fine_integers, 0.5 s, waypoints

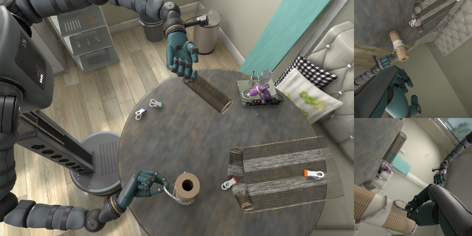R 401 -397 949, 95 -30 3, 29 94 19, 0, tips 15 40 125, 26 50 126, 6 50 125, -10 43 56, -22 42 51. L 548 -179 1197, 6 -88 48, 13 48 87, 9, tips 17 -30 106, 18 -64 108, 6 -43 74, -10 -41 66, -21 -39 60. Camera 413 -503 1595, 12 44 -89, 97 -26 0
40114,-39731,94880,3754,14956,-948,0,1475,3989,12508,2584,4974,12558,595,5011,12532,-981,4259,5575,-2183,4158,5107,54796,-17894,119712,10688,1232,-917,867,1750,-3007,10636,1774,-6417,10755,640,-4330,7423,-1001,-4058,6589,-2143,-3897,5961

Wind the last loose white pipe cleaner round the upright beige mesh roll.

41341,-39644,94840,6605,13369,2106,0,1595,5609,11944,2185,4057,12253,544,4369,12194,-1005,4254,5563,-2148,4159,5113,54799,-17879,119711,10687,1232,-918,850,1748,-3027,10633,1774,-6430,10763,638,-4339,7443,-1005,-4073,6565,-2114,-3899,5962
